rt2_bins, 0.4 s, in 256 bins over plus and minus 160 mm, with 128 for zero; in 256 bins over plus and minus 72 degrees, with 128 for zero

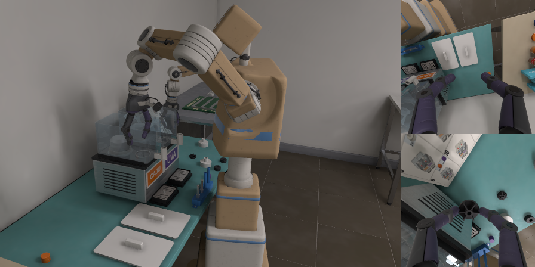R 393 -480 213, 9 4 -99, -90 -43 -10, 37, tips 0 -25 146, 0 28 146. L 348 330 474, 8 -3 -100, 42 91 0, 49, tips 0 33 146, 0 -33 146. Base. Camera 77 1253 868, 7 -93 -37, -100 -9 3

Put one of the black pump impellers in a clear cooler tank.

0 145 141 201 133 115 140 211 128 128 128 128 128 128 128 128 128 128 128 128 156 128 128 128 128 129 127 128 128 128
